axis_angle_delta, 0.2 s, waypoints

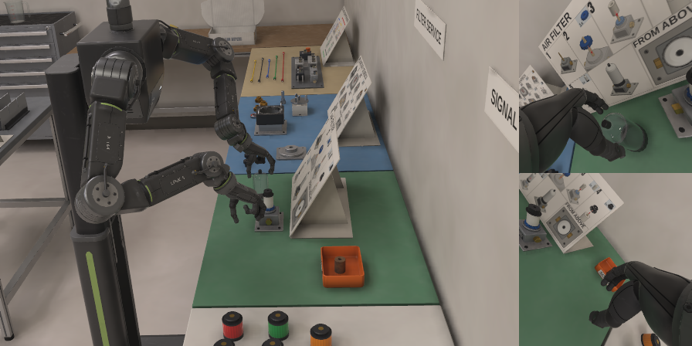R 370 -205 181, 0 0 -100, 96 26 0, 44, tips 13 11 104, 20 68 105, 5 68 105, -9 34 56, -18 33 50. L 392 225 111, -1 0 -100, -93 -38 1, 63, tips 12 -1 104, 20 -77 105, 5 -77 105, -8 -34 55, -18 -33 50. Base. Camera 482 -1682 1002, -4 90 -42, 100 3 -5

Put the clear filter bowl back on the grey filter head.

right position: 0.0 0.0 0.0; rotation: 0.61 0.18 0.77 0.4; gripper: 4.4; thumb: 0.0 -0.1 0.0; index: 0.0 0.0 0.0; middle: 0.0 -0.1 0.0; little: -0.1 0.0 -0.1
left position: 0.0 0.0 -2.2; rotation: -0.17 -0.95 -0.26 0.1; gripper: 5.3; thumb: 0.0 -0.2 0.0; index: 0.1 0.0 0.0; middle: 0.0 0.0 0.1; ring: 0.0 0.0 0.0; little: 0.0 0.1 0.0
base: 0.1 0.0 0.0
